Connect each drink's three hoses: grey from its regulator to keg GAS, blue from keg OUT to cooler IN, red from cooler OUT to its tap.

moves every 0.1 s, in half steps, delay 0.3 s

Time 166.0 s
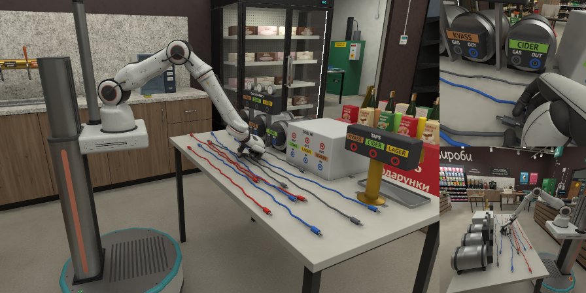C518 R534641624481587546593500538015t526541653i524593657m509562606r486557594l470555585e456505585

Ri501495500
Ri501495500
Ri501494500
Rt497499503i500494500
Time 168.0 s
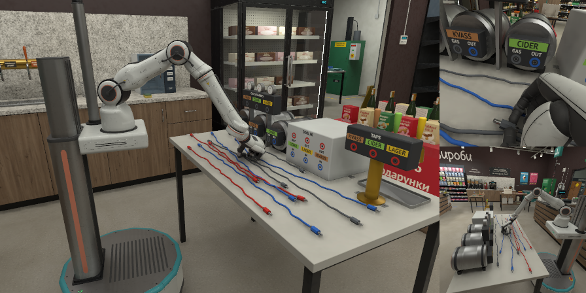C518 R534641624481587545593501538003t527543653i527573656m509562597r486557587l470557578e455504585

R512502511499500498500t502533485i507472479m500500496l500501497
R513508510
R511510506t501530485i506474480m500500499
R507512505t500519492i503490490m500501505r499500504l501499502
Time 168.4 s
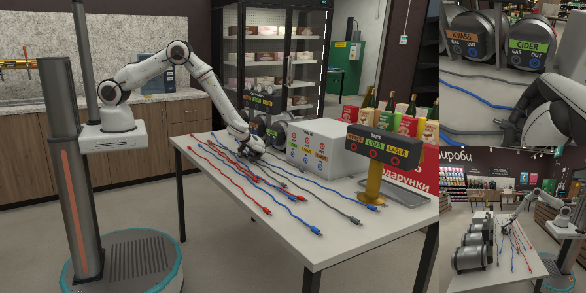C518 R535640625481587545593501538002t527544655i527574657m509562593r486558582l469559575e456505586

R501514504t498505499i499509498m500500512r499499506l501498506
R498516504t497500500i498516499m500500513r500499511l501497510
R498516504t498513497i500488495m500500507r500499507
Rt500523492i504473489m500500498r500501501l500500501
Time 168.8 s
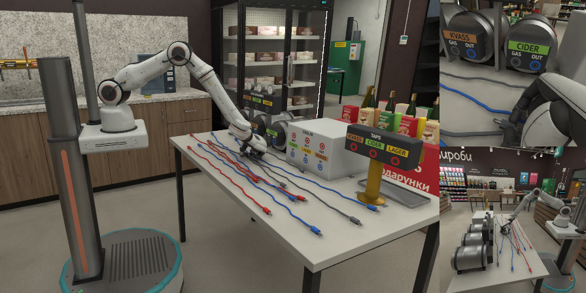C518 R537640625481587545593501538003t528544654i529575657m509562594r486558583l469558575e456506586

Rt501531487i506465482r500500496l501501496
R496516501500500500500t501532485i505468479m500500495r500500496
Rm500500496r500501496l501501497
Rm500500496r500501496l500501497
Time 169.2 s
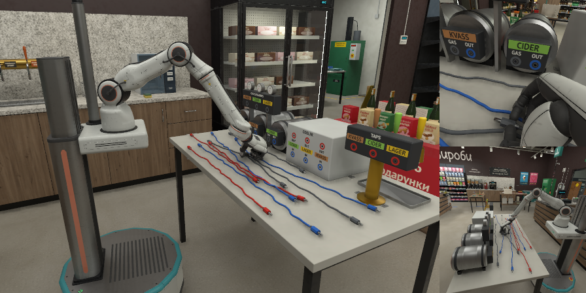C518 R537641626481587545593500538002t528546653i527577657m509562601r486558590l470556582e456506586

Rm500500496r500501496l500501497
Rm500500496r500501496l500501497
Rm500500496r500501496l500501497
R494504502500504500500m500501496l500501497
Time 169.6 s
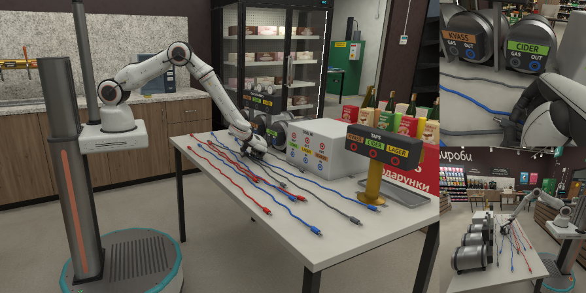C518 R537640626482588545593500537001t528546654i527576657m509562596r486558585l470558577e456506586

R494478502500512500500r499502498
R489454502500522497500
R482438497500530494500t502532482i507470478m500501499r499502499
R472446492502534490500
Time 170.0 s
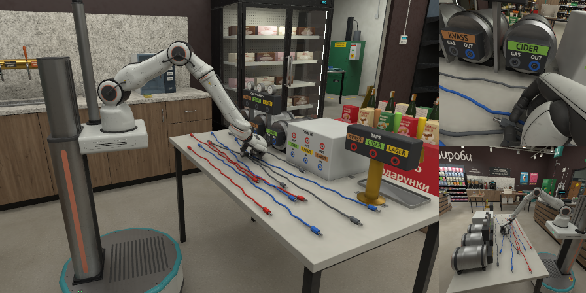C518 R537640626482588545594501535001t527547655i527576658m509563591r486559581l469559573e455503587

R469464492504532489500
R471478494504530489500
R472482495504530489500
R472482495504532489500
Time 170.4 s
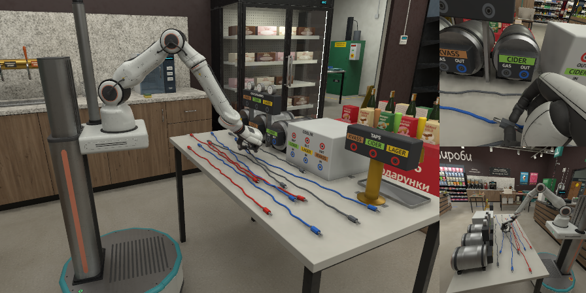C518 R534629625498588548599495513001t526547656i526576658m509564589r486561580l469559572e445489589

R476480497504534489500
R483482502501536492500
R490488506500538497500
R498490510500538500500
